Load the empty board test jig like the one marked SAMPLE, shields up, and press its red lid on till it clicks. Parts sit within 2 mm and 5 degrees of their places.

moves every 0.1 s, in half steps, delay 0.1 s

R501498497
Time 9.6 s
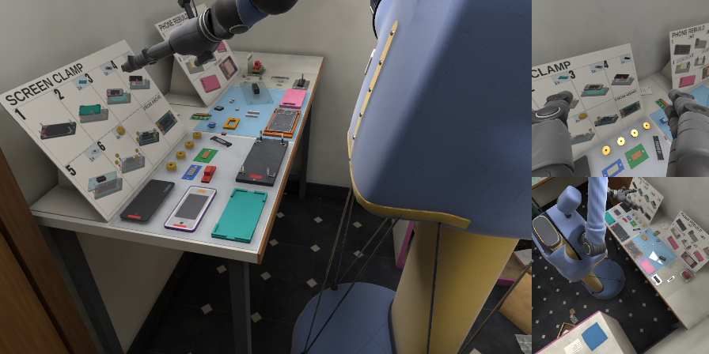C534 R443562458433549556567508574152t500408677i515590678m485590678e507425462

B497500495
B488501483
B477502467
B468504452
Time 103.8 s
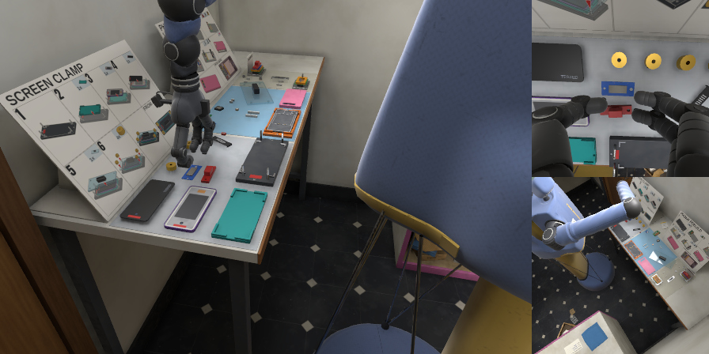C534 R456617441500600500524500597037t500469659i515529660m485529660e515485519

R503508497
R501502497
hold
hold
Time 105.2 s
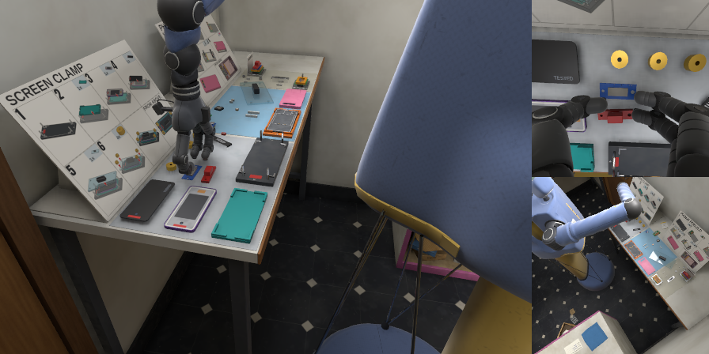C534 R456621441500600500524500597037t500469659i515529660m485529660e514487519

R497506497
R497506497500498500500
R497506497
R497504497500498500500
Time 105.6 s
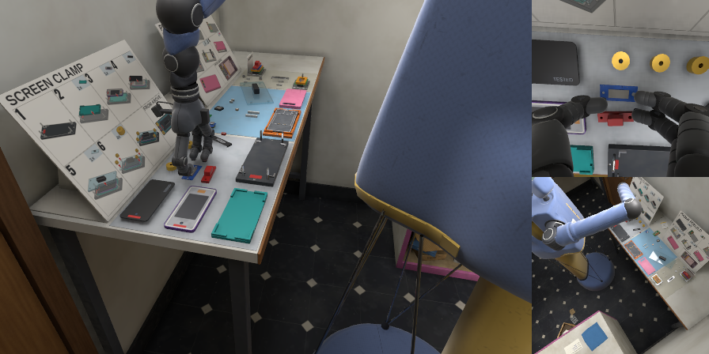C534 R455622440500600500523500597037t500469659i515529660m485529660e514488518

R497506497
R499508496
R501508497
R501508497
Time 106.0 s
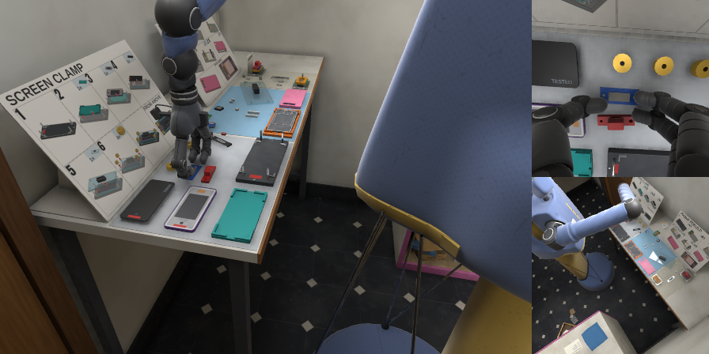C534 R455624440500600500522500598037t500469659i515529660m485529660e513489518

R501508497
R499508498
R499508498
R501508497
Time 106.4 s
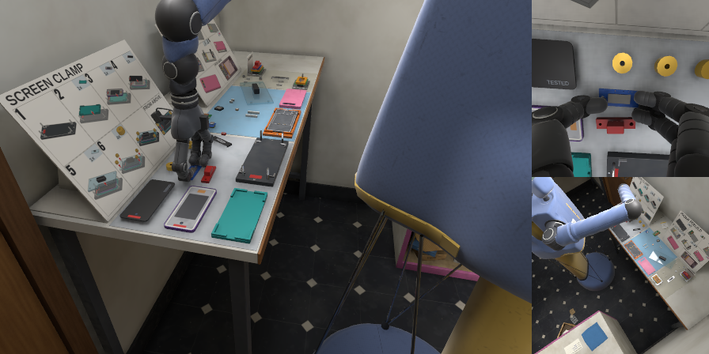C534 R455626440500600500522500598037t500469659i515529660m485529660e512491518

R501498497
Ri500500501
hold
hold
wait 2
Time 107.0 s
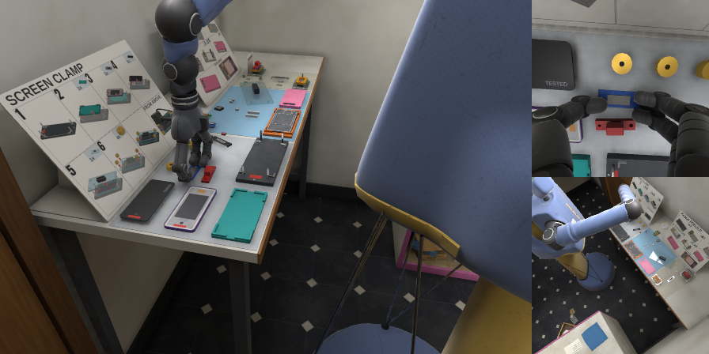C534 R455626440500600500522500598037t500469659i515529660m485529660e512491518

hold
Rt500502500i500499501m500499501
Rt500505500i500495500m500496500
R501500497m500495500
Rt500499500i500495500m500495500
Ri500495500m500495500
Rt500499500i500500501m500500501
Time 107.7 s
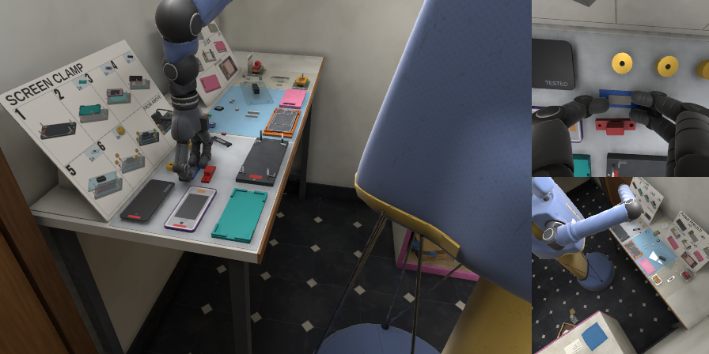C534 R455626440500600500522500598029t500472659i515524660m485524660e512491518

Rt500503499i500499500m500499500
Rt500506498i500498499m500498499
Rt500507498i500497499m500497499
Ri500496499m500497499
Ri500495498
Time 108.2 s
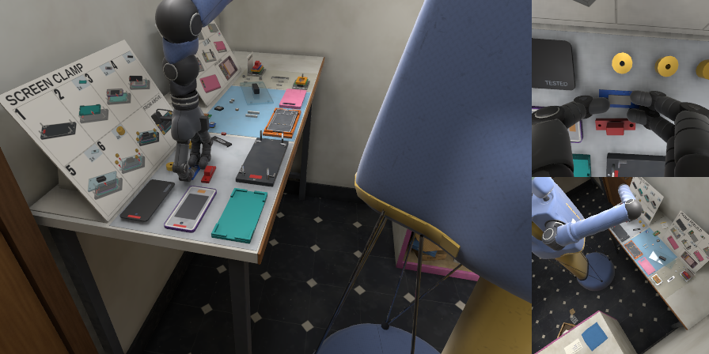C534 R455626440500600500522500598027t500473659i515524660m485521659e512491518

Ri500494498m500498499
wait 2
R501486497
R502468499501498502500
R505444509502498510500
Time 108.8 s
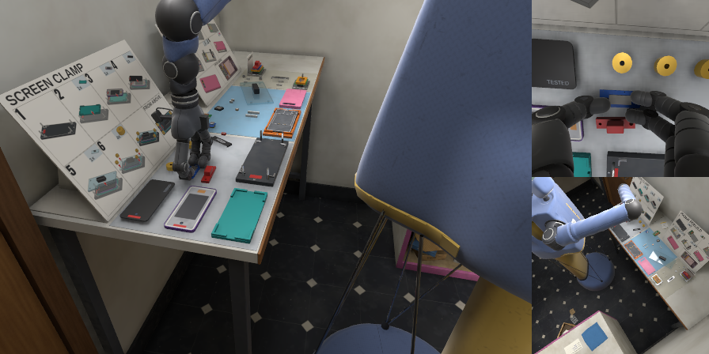C534 R455624440500600500522500598025t500474659i515524660m485519658e513491518

R511432526502500516500
R523432551502502525500
R530444572503502533500
R537460585506502534500
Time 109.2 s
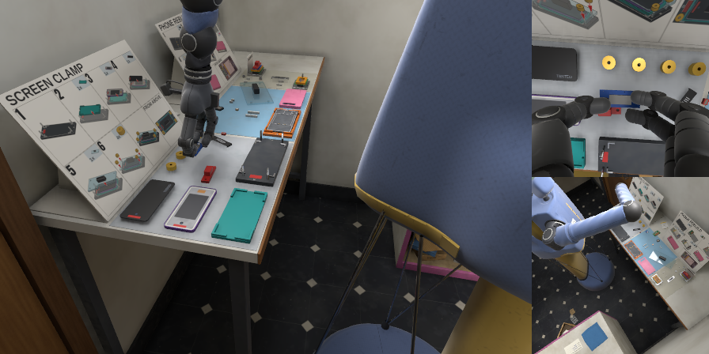C534 R458611448485599502522502598025t500474659i515524661m485519658e522481526

R538474593508502533500e598482582
R538486593510502528500
R536492593510502522500t500505498i500492497
R534496594507502502500
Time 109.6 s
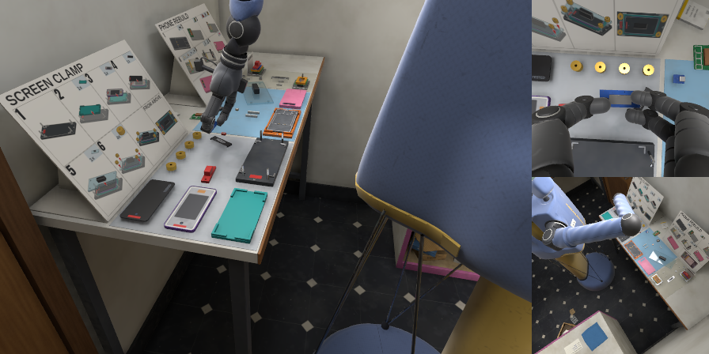C534 R465607469463593507522501598025t500474659i515524661m485519658e542476543

R533502597502502482500e569494543
R530508595498502471500e556494533
R528514594494502466500e543502525
R527528592492502465500
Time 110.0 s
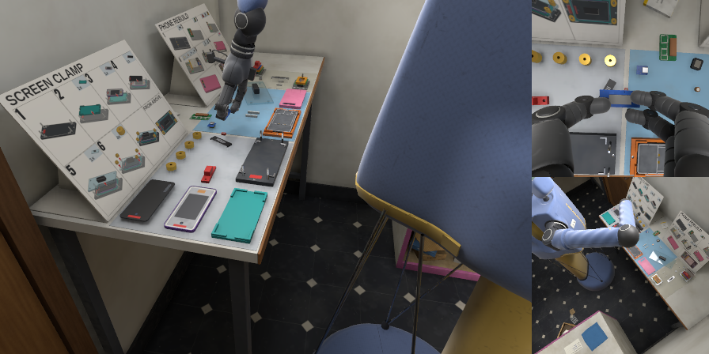C534 R472608490475596508523498597025t500474659i515524661m485519658e557476553

R524540585490500467500
R521554565492500473500
R513560542494500479500
R507550521498500488500
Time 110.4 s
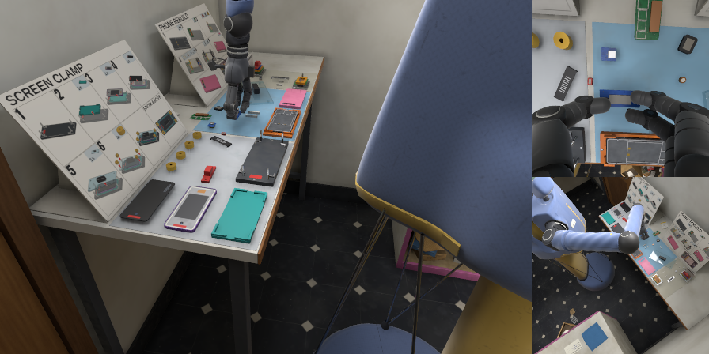C534 R478618506496600501523500597025t500474659i515524661m485519658e562481557

R502534506
R501516497
R501504497500500500500
hold
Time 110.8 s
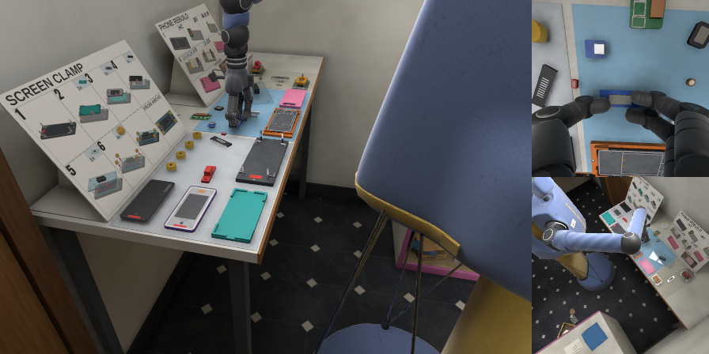C534 R479625508500600500523500597025t500474659i515524661m485519658e560486558

hold
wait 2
R499498496
hold
hold
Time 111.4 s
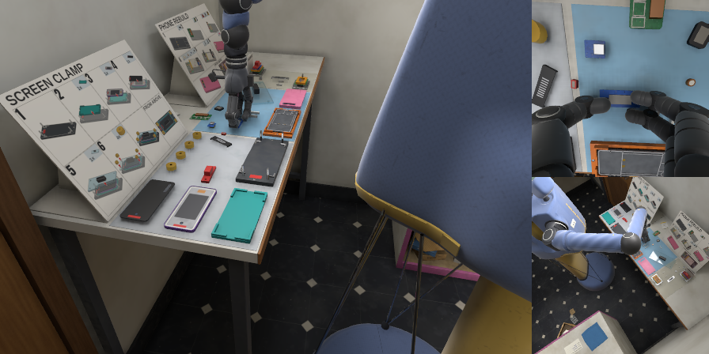C534 R478625508500600500523500597025t500474659i515524661m485519658e560487558

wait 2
R499502498
R499506498
R501508496
R501508497
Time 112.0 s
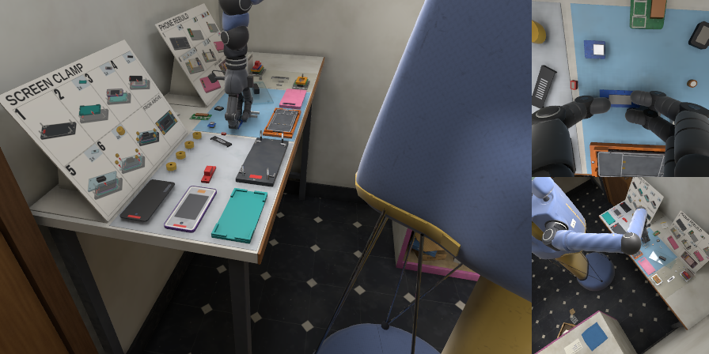C534 R478626508500600500523500597025t500474659i515524661m485519658e559487558

R501498497
hold
hold
hold
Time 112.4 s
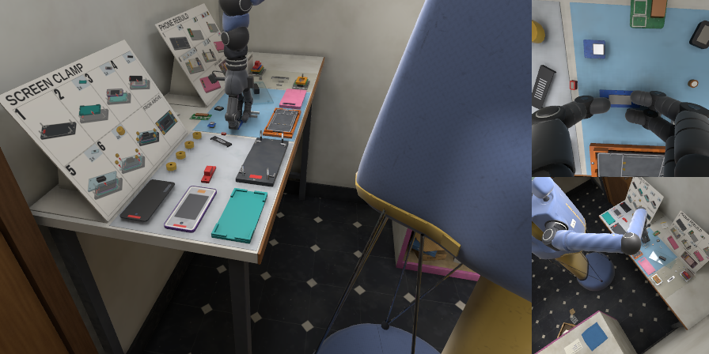C534 R478626508500600500523500597025t500474659i515524660m485519658e559488558

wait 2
Rt500504498i500495498
Rt500501499i500498499
Rt500499500i500501500m500501500
Rt500498500i500502500m500502500
Rt500496500i500504500m500504500
Rt500495500i500505500m500505500
Ri500507500m500508501
Ri500506500
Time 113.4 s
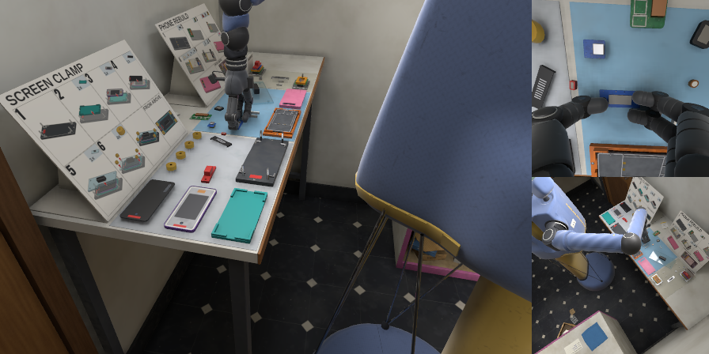C534 R478626508500600500523500597033t500469659i515527660m485523658e559487558

Rm500505501
Rt500501500m500503501
Rt500501500
hold
hold
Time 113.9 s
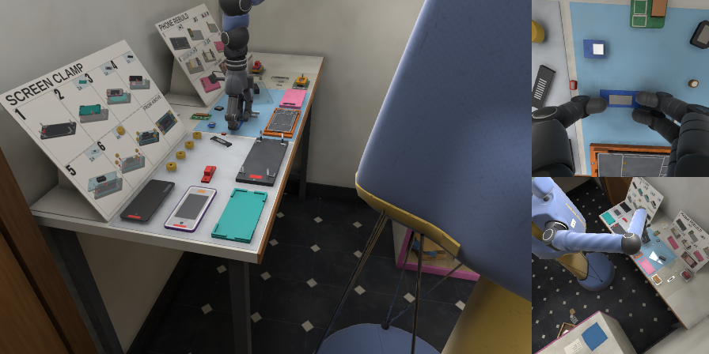C534 R478626508500600500523500597039t500469659i515532660m485529660e559487558

Ri500500501
hold
Ri500499501
R499496498500502500500
R499492496500504500500
R501486496500508500500i500499500
R501486497500516500500i500498500
R501488497500524500500
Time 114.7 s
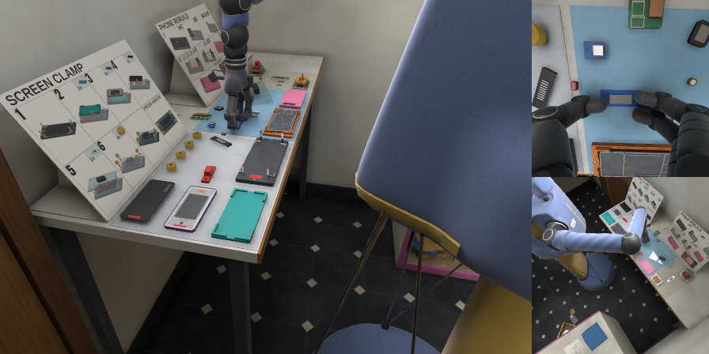C534 R478625508500600500526500596039t500469659i515531661m485529660e560487558

R499490498500530500500
R499490498502534499500
R499492498502536499500
R501492496500536500500
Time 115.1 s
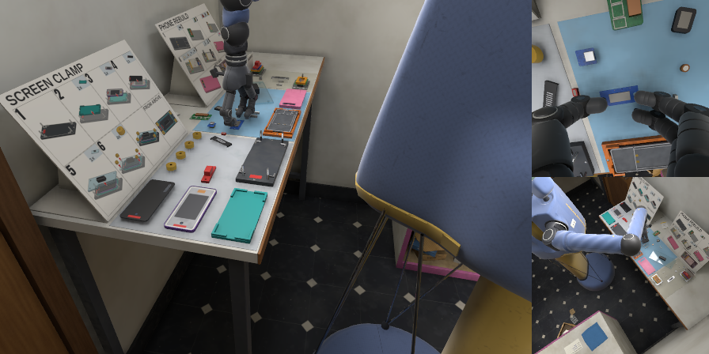C534 R478623508500600500546500589038t500469659i515529660m485529660e561488559

R501492496500536500500
R501492497500536500500
R501492497500534500500e500504500
R499492498500534500500
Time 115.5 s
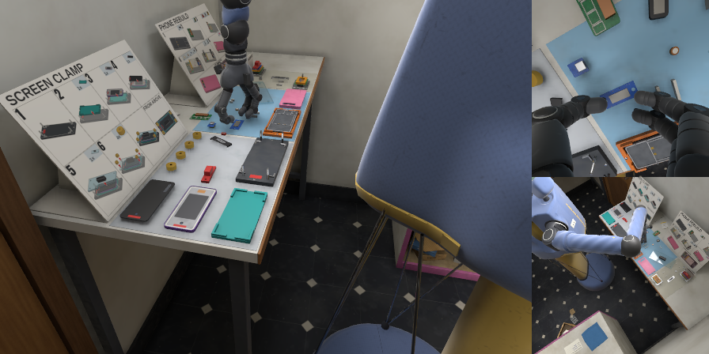C534 R478622508500600500568500573038t500469659i515529660m485529660e562490560

R499492496500536500500
R501492497499536498500
R501492497500536500500
R499492498500534500500
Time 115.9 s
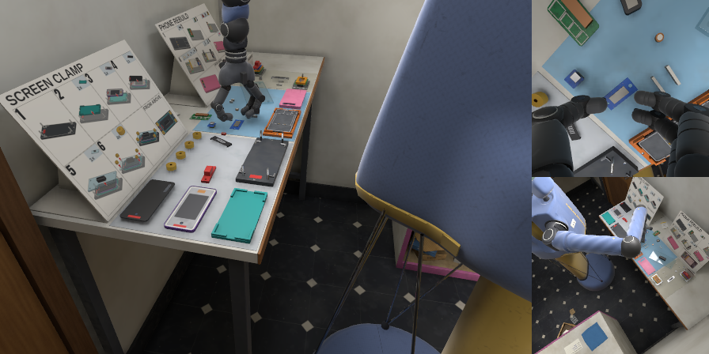C534 R478620508500600500585500553038t500469659i515529660m485529660e562490560

R499492496500534500500
R499492496500536500500
R501492496500536500500
R501492497500536500500
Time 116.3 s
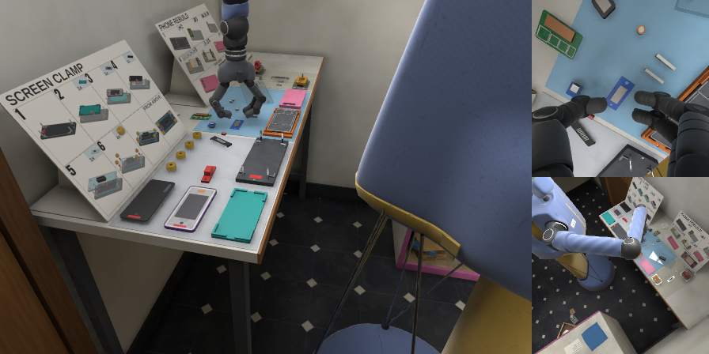C534 R478619508500600500596501528038t500469659i515529660m485529660e563492561

R499492498502536499500e501504502
R499492498501534497500e498504501
R499490496499534498500e497504499
R499492496500534500500
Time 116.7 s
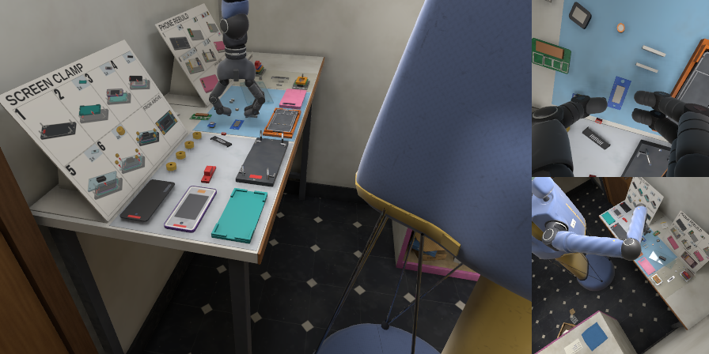C534 R478618508500600500600500502038t500469659i515529660m485529660e563493561

R497492497500532500500
R497496497500526500500e497490497
R495506498500516500500e488482490
R495514498e488488491
